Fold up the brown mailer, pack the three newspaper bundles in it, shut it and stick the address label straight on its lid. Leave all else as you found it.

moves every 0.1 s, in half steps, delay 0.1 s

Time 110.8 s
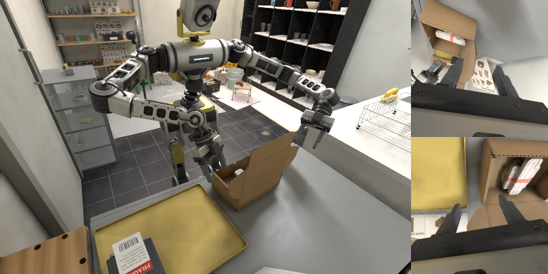C534 R511626380542587472559498581072e421564402 L597614413450564442576500435060e605579515

R481486465489450480500e452484516
R491486461491454482500e477486508 L500500500500500500508
R500484457492458483500e493504504 L498502499500498500500
R507486453497460486500e510526500 L493506496500496500500
R511486454499458486500e528542495 L490510494500494500500
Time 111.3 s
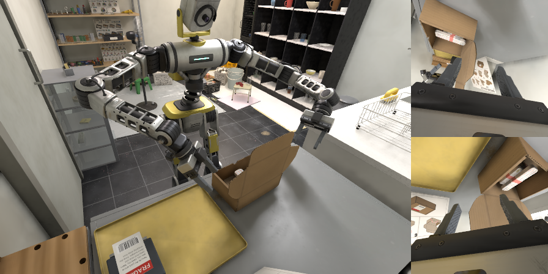C534 R508622369565575489518499598076e408563406 L597614413451564441577500436068e605579515

R512486456499458486500e541544492 L490510494500492500508
R512484456499460486500 L491508496500492500500
R512484456497462486500 L491510496500494500500
R509486461497466486500 L493508496500496500500
R505494478498480492500
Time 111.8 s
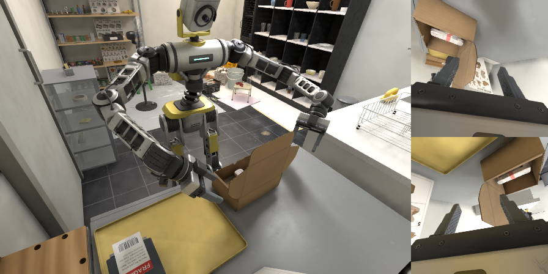C534 R511618357574566515481499598076e422572403 L594617412455564438581499441076e605580516

R501498494
hold
hold
L500500500
R502502500500502500494 L500500498500498500494
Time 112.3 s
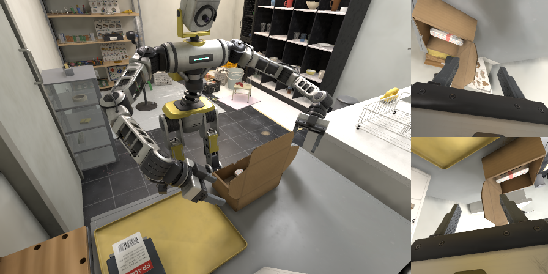C534 R511617355574564519475500597076e428573403 L594617411455564438581500441076e605581516

R531510509502502500500 L480510478499496502500
R569524520505506497460 L455526449499492506460
R563528532505516495500 L446528458499480506500
R524520539501528496500e443506510 L453518495497468503500
R496506542499536496477 L460508520496466501477
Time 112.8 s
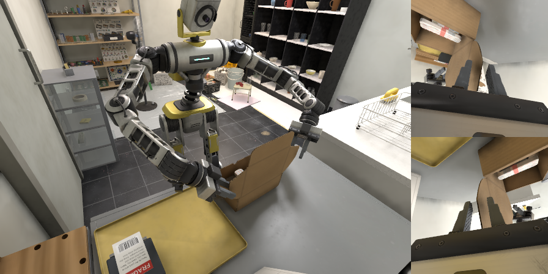C534 R522622360577562514484498599030e431576403 L585622404460562433587502451030e603584512

R493502539499536496500 L465504519496468501500
R498504525501524496500 L478504510496474501500e505492519
R501502512501510498495 L486504503
L496502499500498502495
hold
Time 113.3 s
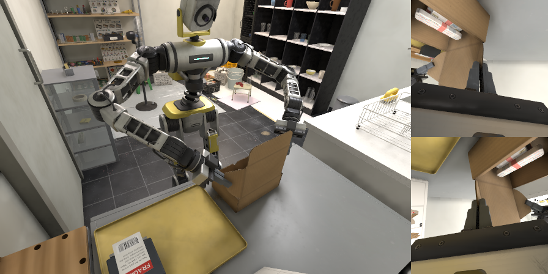C534 R521622368580560496506499600002e417574405 L578622407475560424595501470003e605582520

hold
hold
R500502502502506500500 L498504499500494502500
R501504506502516500500e493476496 L494504499500482502500
R500504508502524500500 L490504500500476502500
R500504510502526501500e495470495 L490504500502476501500
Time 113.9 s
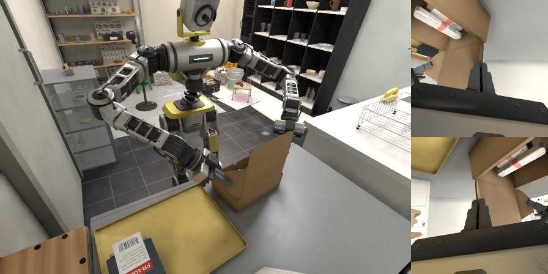C534 R521622368579560491511500599002e416571405 L578622407480560422597500476002e604583520

R500504510502524501500e494484499 L490504500502476501500
R501504512502524501500e496498501 L490504500500474502500
R503504514502528501500e494528508 L489504498502472501500
R506504515502530501500e499552513 L489504497502468501500
R507504513502532501500e505554513 L489504497502468501500
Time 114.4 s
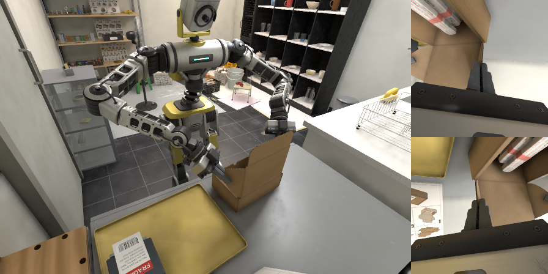C534 R522622370576560474533500594002e414570405 L575622408498560420600500497002e601590519

R507504513502534501500 L489504497502466501500
R512506516502544501500 L484506494502454500500
R514506517500558502500 L482506492500440500500e437552429
R515508519495562497500 L480508493495436497500e428548425
R513512519490556492500 L480512495488442493500e425544438
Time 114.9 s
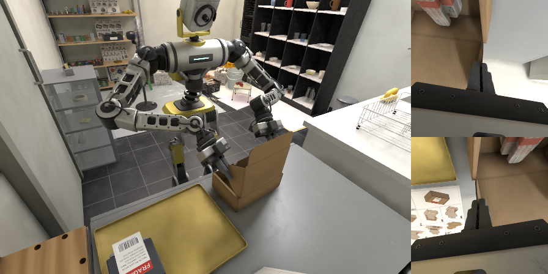C534 R524622375556560443571500570002e421585408 L570622407533559427591500541002e589603507

R505516519482536484500 L483516504479462489500e447536476
R494520518474516479500 L487520514471482482500e474528512
R488524517468504477500 L490524517466494478500
R487528515463502476500e483538533 L492528518463498474500
R487530515463502474500e492536533 L492528516463498474500
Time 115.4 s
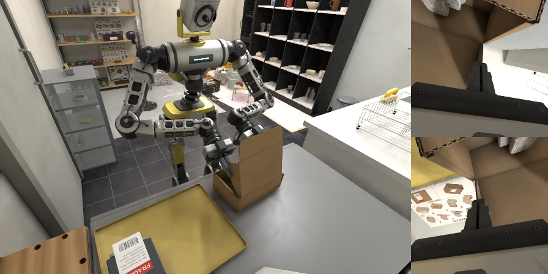C534 R525625379544539419588497547002e429599415 L566625408560538430575503566002e577612503

R489530513465502476500 L493528514467498475500
R492520508478500485500 L496518509480498484500
L499506504
L500500500502500500500
R498504500
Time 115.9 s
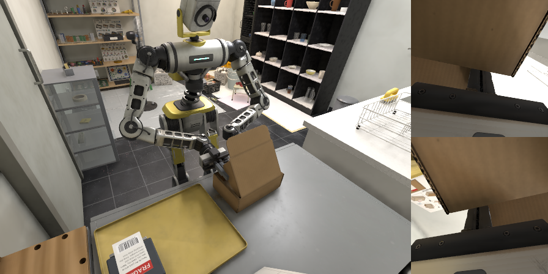C534 R523631383549505413587494549002e428606421 L564631411564505424576507565002e574616508

hold
L500500500500498500500
hold
L502500500500498500522
hold
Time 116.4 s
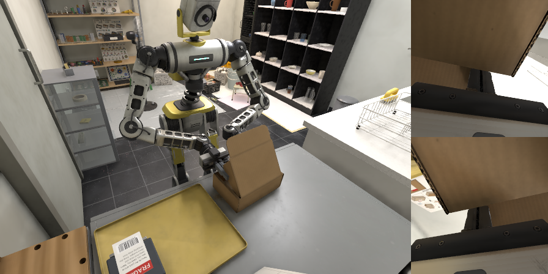C534 R523631383549505413587494549002e428606421 L564631411564505424576507565002e574616508

hold
hold
L487494514
L461484542
L464474556511514502506e528492538
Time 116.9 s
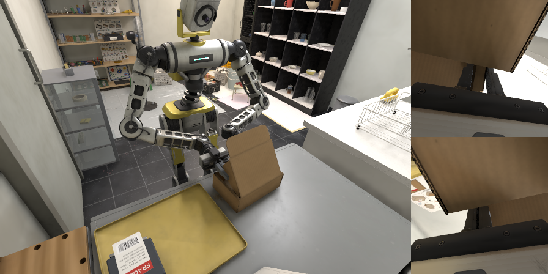C534 R523631383549505413587493549002e428606421 L562630414565505424576507565024e573616508

L504466542528542504500e598444563
L536460530541564507511e639392581
L542458529545570508500e634358587
L536458528540564505515e601350578
L527464524532552505500e564372560
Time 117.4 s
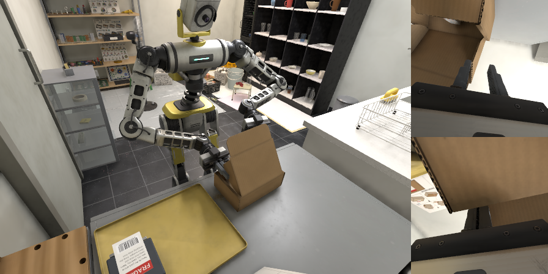C534 R523631384550505414587493550002e428606421 L564622424529530409595497530033e597597525

L518470514526542504500e537402540
L515474511523538503500e524418529
L514470505520536499506e518424514
L505464495517534496500
L497460486517534492500
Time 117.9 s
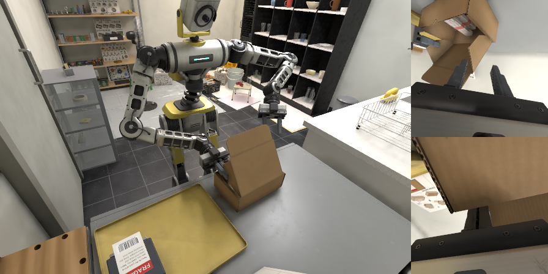C534 R523631383549505413587494549002e428606421 L570612428489554417599496484046e608569536

L494460483518536491500
L495458481518538491506
L490450476520542489500
L485444471521548487500
L474444463519550485500
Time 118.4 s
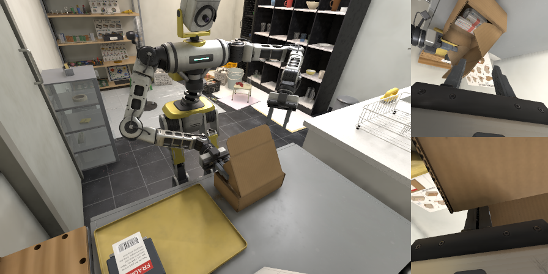C534 R523631383549505413587494549002e428606421 L569601423470568433588493454052e610557527

L459452448517548486500
L441468436516542488500
L424490426512532489503
L416512424508522492500
L415532428503512495500
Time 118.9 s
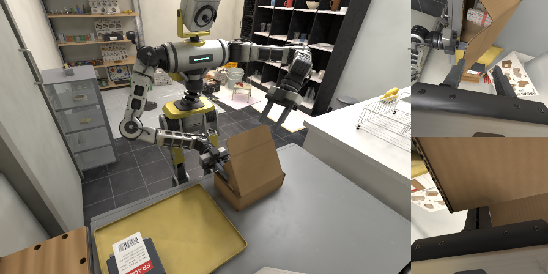C534 R523631383549505413587494549002e428606421 L553591406457582462559494420055e604551497

L429544447501506496500e454508429
L459542477500502498500
L484536502
L492538516
L492544518
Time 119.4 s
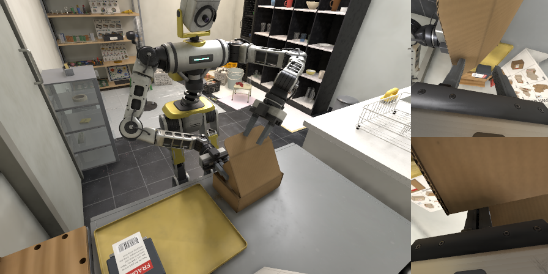C534 R523631383549504413587494549002e428607421 L540600398456583465555494417055e595554482

L495552514
L501554504
L509552494
L513548486500500498488
R500502500 L513544485
